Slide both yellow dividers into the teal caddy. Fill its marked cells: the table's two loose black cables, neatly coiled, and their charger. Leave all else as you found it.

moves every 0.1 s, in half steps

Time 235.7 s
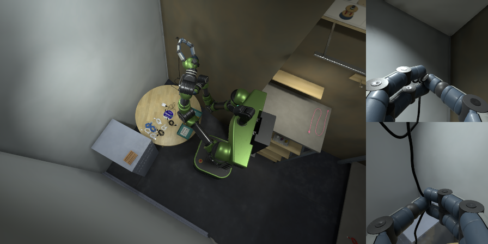C569 R501825437405499468468500595000t500495646i512505647m488505647e578902444 L503678428460441570587499549000t500505645i512490647m488497645e511797379

R503554497
R503554497
R503556497
R503554497
R502554500
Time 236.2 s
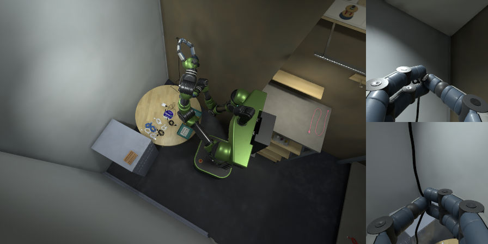C569 R502838437405499468468500595000t500495646i512505647m488505647e586908436 L503678428460441570587499549000t500505645i512490647m488497645e511797379

R502554500
R504554499
R503554497
R503554497
R503554497
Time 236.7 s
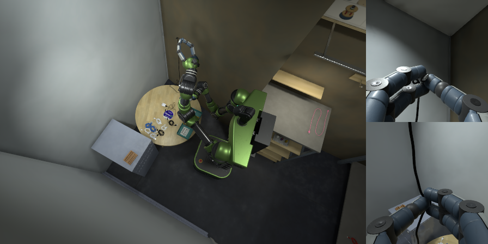C569 R502848437405499468468500595000t500495646i512505647m488505647e593911430 L503678428460441570587499549000t500505645i512490647m488497645e511797379

R503554497
R503552497
R501538498
R501520498
hold
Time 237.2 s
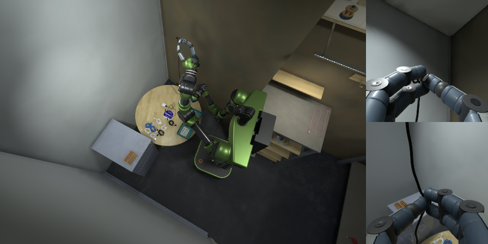C569 R502859437405499468468500595000t500495646i512505647m488505647e598913425 L503678428460441570587499549000t500505645i512490647m488497645e511797379

hold
hold
hold
hold
hold
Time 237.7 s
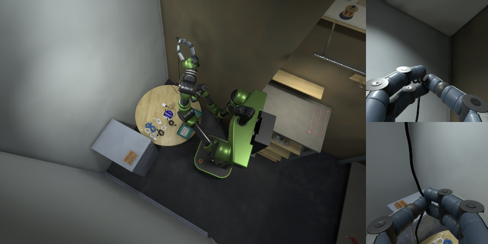C569 R502859437405499468468500595000t500495646i512505647m488505647e598913425 L503678428460441570587499549000t500505645i512490647m488497645e511797379

hold
R501518498
R501538498
R501554498
R501558498
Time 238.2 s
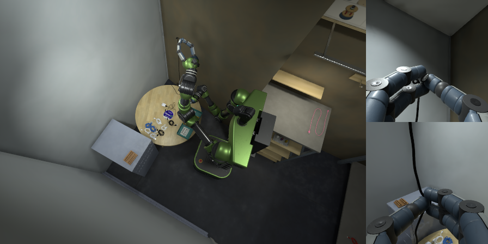C569 R502865437405499468468500595000t500495646i512505647m488505647e600914422 L503678428460441570587499549000t500505645i512490647m488497645e511797379

R501558498
R501558498
R501558498
R501558496 Li500509496m500503499
R501558496 Lt500494497i500510495m500504498
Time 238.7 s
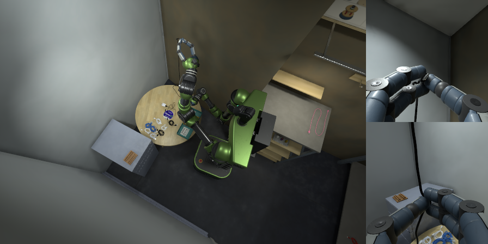C569 R502878437405499468468500595000t500495646i512505647m488505647e605914418 L503679428460441570587499549000t500505645i512490646m488497645e511797379

R501558496 Lt500493497i500511495m500505498
R501558498
R501558498
R501560498
R500558498
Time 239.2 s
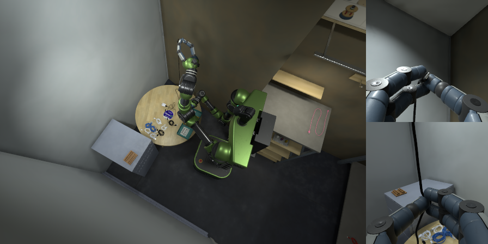C569 R502890437405499468468500595000t500495646i512505647m488505647e609915414 L503679428460441570587499549000t500505645i512491646m488498645e511797379

R500558498 Lm500505498
R501558498 Lt500490495i500509497
R501560498 Lt500489494i500510496m500505497
R501560498 Lt500488494i500511496m500506497
R501560498 Lt500488494i500512495
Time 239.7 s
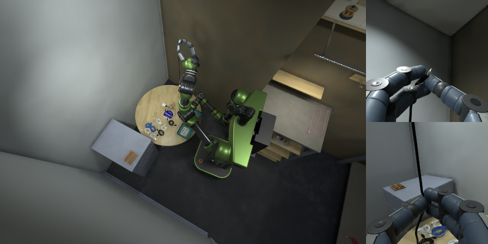C569 R502903437405499468468500595000t500495646i512505647m488505647e611915412 L503679428460441570587499549000t500504644i512490647m488499644e511797379

R501556498
R501538498 Lt500488494
Lt500490495i500510495m500505497
Lt500493496i500509496m500504498
hold
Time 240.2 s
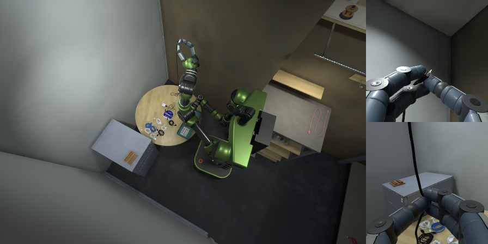C569 R502909437405499468468500595000t500495646i512505647m488505647e612915412 L503678428460441570587499549000t500504644i512490647m488498645e511797379

hold
Li500509497
hold
hold
hold
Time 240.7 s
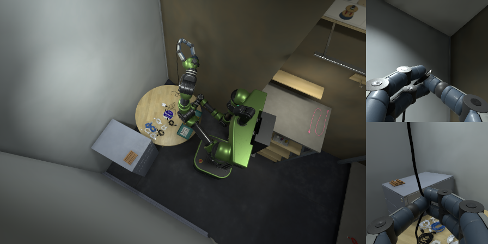C569 R502909437405499468468500595000t500495646i512505647m488505647e612915412 L503678428460441570587499549000t500504644i512490647m488498645e511797379

hold
hold
hold
hold
hold
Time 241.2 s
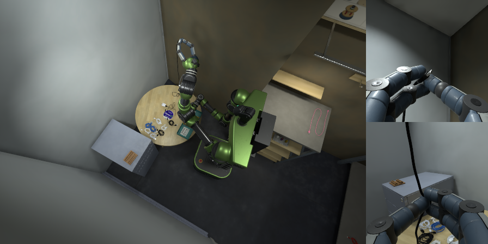C569 R502909437405499468468500595000t500495646i512505647m488505647e612915412 L503678428460441570587499549000t500504644i512490647m488498645e511797379

hold
hold
hold
hold
hold
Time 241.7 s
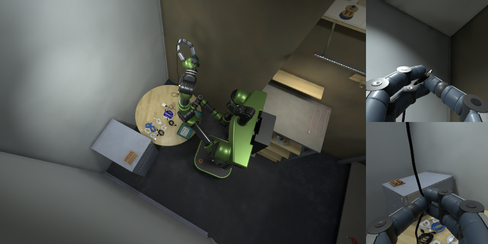C569 R502909437405499468468500595000t500495646i512505647m488505647e612915412 L503678428460441570587499549000t500504644i512490647m488498645e511797379

hold
hold
hold
hold
hold
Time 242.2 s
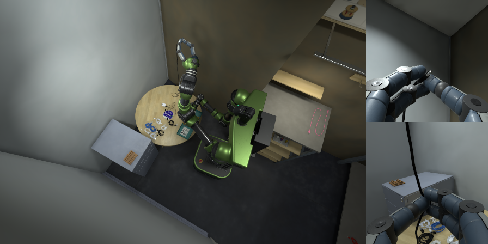C569 R502909437405499468468500595000t500495646i512505647m488505647e612915412 L503678428460441570587499549000t500504644i512490647m488498645e511797379

hold
hold
hold
hold
hold
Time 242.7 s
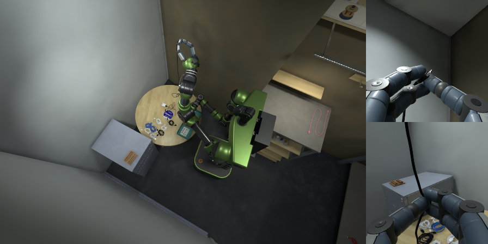C569 R502909437405499468468500595000t500495646i512505647m488505647e612915412 L503678428460441570587499549000t500504644i512490647m488498645e511797379

hold
hold
R501500498 L501496496
Re499492502 L501492496e498492499
Re499484502 L503484495e498486499
R500500500e499476502 L503476495e498478499
